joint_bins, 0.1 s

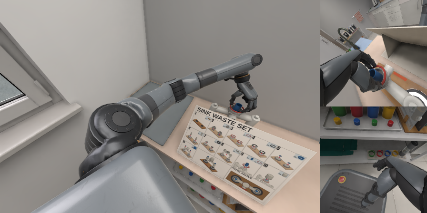R joints -14 13 -33 52 -148 16 -162, 190 -65 478, -37 37 -85, 90 -9 -43, 96, tips 17 -13 122, 29 106 123, 6 107 125, -18 107 121. L joints 64 35 -32 61 91 -89 -59, 677 143 1051, -1 -1 -100, -2 100 -1, 51, tips 17 -12 123, 26 -78 125, 6 -82 125, -14 -42 56. Torso joints 709. Base. Head 54 46. Camera 97 65 1465, 41 56 -72, 81 -59 0

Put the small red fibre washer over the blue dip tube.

128 128 128 128 128 128 128 255 128 128 128 128 128 128 128 128 128 128 128 128 130 126 128 122 129 126 126 97 128 128 128 128 128 128 128 128 128 128 128 128 128 128 128 128 128 128
